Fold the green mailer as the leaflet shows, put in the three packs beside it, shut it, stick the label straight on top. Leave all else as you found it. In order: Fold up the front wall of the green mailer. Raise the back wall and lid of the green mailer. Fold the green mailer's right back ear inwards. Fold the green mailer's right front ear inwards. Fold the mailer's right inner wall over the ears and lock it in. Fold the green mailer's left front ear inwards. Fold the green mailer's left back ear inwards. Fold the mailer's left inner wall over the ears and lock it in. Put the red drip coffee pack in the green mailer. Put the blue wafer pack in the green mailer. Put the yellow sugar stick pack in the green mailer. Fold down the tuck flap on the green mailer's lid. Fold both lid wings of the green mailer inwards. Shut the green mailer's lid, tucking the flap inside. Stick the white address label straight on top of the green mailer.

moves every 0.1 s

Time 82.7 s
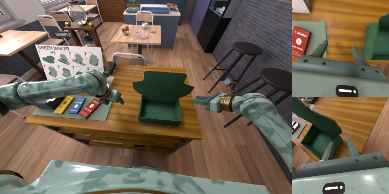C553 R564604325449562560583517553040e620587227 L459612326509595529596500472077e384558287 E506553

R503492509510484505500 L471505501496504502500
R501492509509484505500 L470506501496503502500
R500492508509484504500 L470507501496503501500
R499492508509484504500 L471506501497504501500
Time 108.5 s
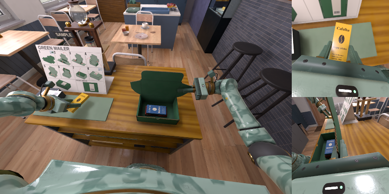C553 R544599337404524514512490599002e601594257 L403617328521581554589507455053e362532245 E506553

L553485497499517499500
L553489496499517499500
L554492494500517499500
L554495493500517499500
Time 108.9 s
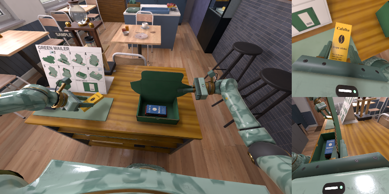C553 R544599337404524514512490599002e601594257 L426612325535581546575505434053e362539250 E506553

L553497493499517499500
L554497493499516499500
L554497492499516499500e513532527
L554497492499517499500e517530531
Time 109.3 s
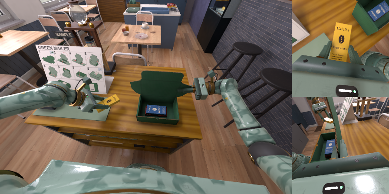C553 R544599337404524514512490599002e601594257 L446611323545582537559504420053e367553260 E506553

L554498492499517499500
L553499493499517499500
L552499495499517499500
L552501496499516499500
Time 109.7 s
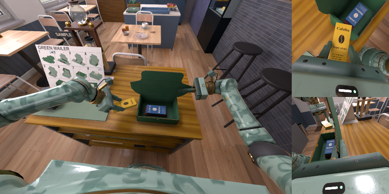C553 R544599337404524514512490599002e601594257 L469610319553581523537502407053e378566274 E506553

L553503498499516499500
L552504501500516499500
L551504502500516499500
L551504501499516499500
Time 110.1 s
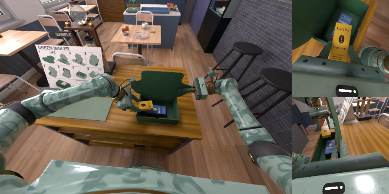C553 R544599337404524514512490599002e601594257 L492612319558581508513500401053e396575289 E506553

L547504501499515499500
L540503501500513499500
L527502501500508499500
L515501501500504500500
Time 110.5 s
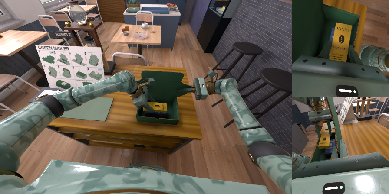C553 R544599337404524514512490599002e601594257 L512614319559580494490499400053e412578297 E506553

L506500501500502500500
hold
hold
hold
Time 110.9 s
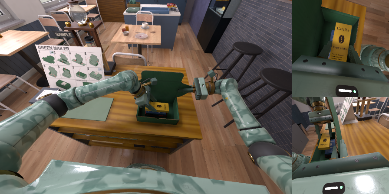C553 R544599337404524514512490599002e601594257 L513614319559580492489499401053e414578298 E506553

L500513503
L500525507
L501526506
L500520503500500500513
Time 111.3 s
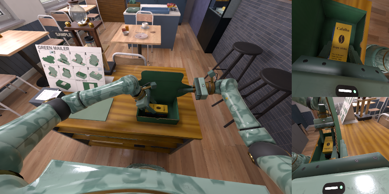C553 R544599337404524514512490599002e601594257 L514623321559580492489499401053e415581296 E506553

L500511501
hold
hold
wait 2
R501502499499500500512 L499482492499499500500
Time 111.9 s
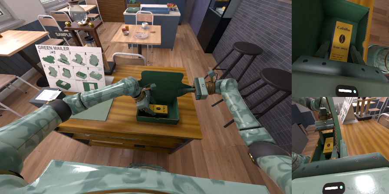C553 R544599337404524514512490599002e601594257 L514625321559580492489499401066e416583295 E506553

L499465485498497500500
R500502499 L501463487495493500500
R499500500 L504468493491489500464
R498500500 L505470497488486501500
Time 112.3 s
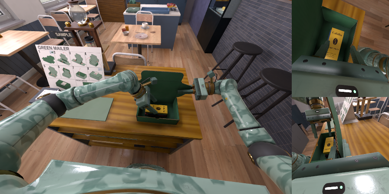C553 R544600337404525514512491599014e601594257 L514610317560580492499491400055e413576298 E506553

R498499500 L505470498487485501500
R498499499 L505470498488485500500
R498499500 L505470498488486500500
R498500500 L505470498488486500500
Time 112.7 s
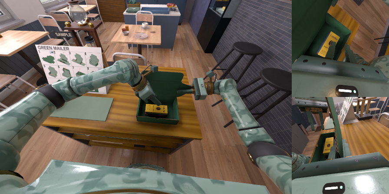C553 R543599337404525514512491599014e601595257 L516599316561579491519476405030e414569303 E506553

R498500500 L505470498488486501500
L505470498488485501500
R498499499 L506471498488485500500
R498500500 L506471498488486500500
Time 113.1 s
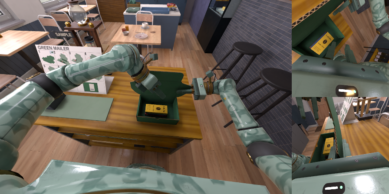C553 R542599337404524514512491599014e600595257 L518585315562578491541458419030e416560307 E506553

R498500500 L505471499488486500500
L505471505488485500500e505483506
R499499499500500500486 L506473511488485500470
L507475518488486500500
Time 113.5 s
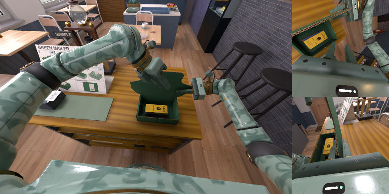C553 R542599337404524514512491599006e600595257 L521572317563577490557445439022e418552310 E506553

R500500500 L508477524489486501500
L508477527489485501500
L508479528488485500500
L508486533488485500500
